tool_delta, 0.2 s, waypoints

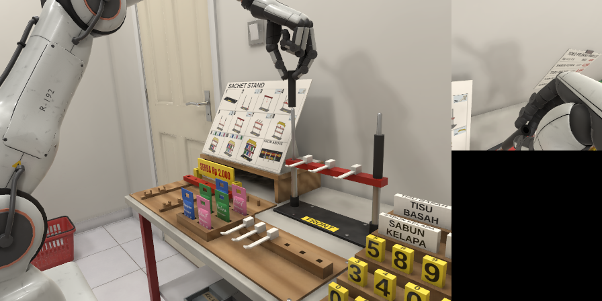R 171 2 870, 4 100 7, 97 -2 -23, 8, tips 22 50 176, 34 81 178, 9 79 178, -15 61 79, -31 59 72. Base. Camera 376, -1 22 97, 100 7 0

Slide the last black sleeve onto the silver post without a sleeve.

R500500511499499500492t503516495i498491497m500492497r500500500l501500500 B500500500
